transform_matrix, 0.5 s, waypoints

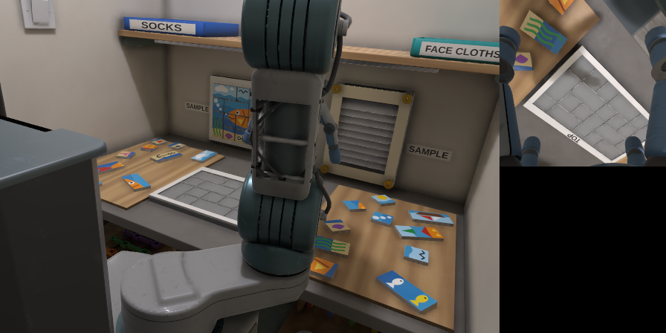R 385 -35 228, 0 0 -100, 0 100 0, 160, tips 0 -93 158, 93 0 158, 0 93 158, -93 0 158. Base. Camera -268 -282 455, 83 42 -37, 47 -88 6
matrix: -1.000 0.000 -0.001 0.385 0.000 1.000 0.000 -0.035 0.001 0.000 -1.000 0.228; gripper: 0.160; thumb: 0.000 -0.093 0.158; index: 0.093 0.000 0.158; middle: 0.000 0.093 0.158; ring: -0.093 0.000 0.158
base: 0.000 0.000 0.000

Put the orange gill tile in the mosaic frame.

matrix: -1.000 0.000 0.000 0.379 0.000 1.000 0.001 -0.045 0.000 0.001 -1.000 0.208; gripper: 0.142; thumb: 0.000 -0.079 0.158; index: 0.080 0.000 0.158; middle: 0.000 0.080 0.158; ring: -0.080 0.000 0.158
